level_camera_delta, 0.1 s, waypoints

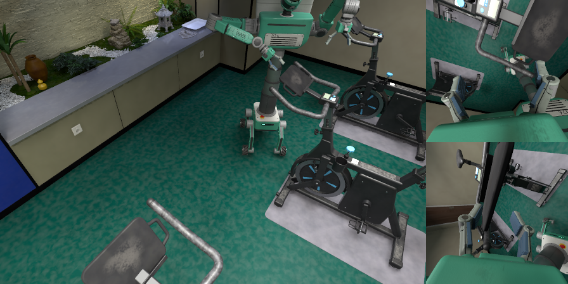R 468 840 1647, 71 56 -43, -50 83 25, 55. L 785 661 1588, 0 100 0, -100 0 3, 116. Base. Camera 1977, 1 69 72, 100 -2 0

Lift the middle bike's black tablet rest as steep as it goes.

R527518484495506486500 L500500500500500500500
